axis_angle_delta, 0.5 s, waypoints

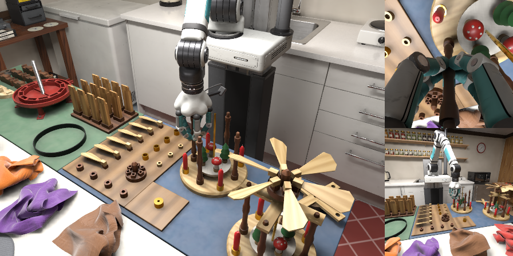R 531 170 962, 0 0 -100, 98 20 0, 9, tips 0 -12 146, 12 -4 146, 7 10 146, -7 11 146, -12 -4 146. Base. Camera 1142 616 1509, -66 -49 -57, -58 81 -2

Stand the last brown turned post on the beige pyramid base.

position: 0.0 0.0 -1.0; rotation: -0.97 0.18 -0.14 0.2; gripper: 2.0; thumb: 0.0 2.4 -1.7; index: -3.2 1.0 -2.7; middle: -1.9 -2.8 -2.7; ring: 1.8 -2.9 -2.7; little: 2.9 1.1 -2.5
base: 0.0 0.0 0.1
